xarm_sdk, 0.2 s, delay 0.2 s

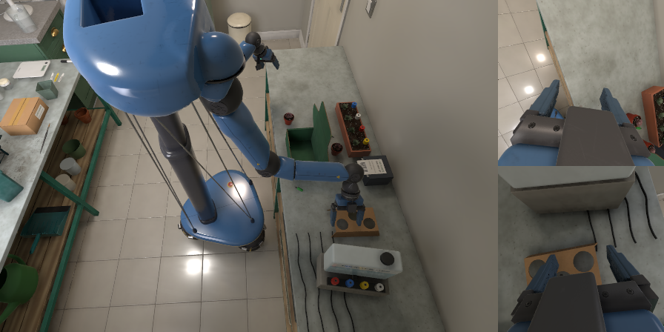R 455 -503 86, -16 -52 -84, -96 30 0, 94. L 448 397 174, 45 15 -88, 70 -66 25, 80. Base. Camera 7 -760 1161, 12 51 -85, 95 -30 -4
right.set_servo_cartesian([454.9, -503.2, 86.0, 179.7, -32.9, -107.0])
right.set_gripper_position(850)
left.set_servo_cartesian([447.7, 397.1, 174.0, 163.9, -23.9, 53.3])
left.set_gripper_position(723)
base.move(0.0, 0.0, 0.0)

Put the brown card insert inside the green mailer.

right.set_servo_cartesian([495.6, -511.1, 78.9, 179.9, -30.6, -106.7])
left.set_servo_cartesian([449.4, 319.4, 155.4, 166.5, -27.8, 36.1])
base.move(0.0, 0.2, 0.0)
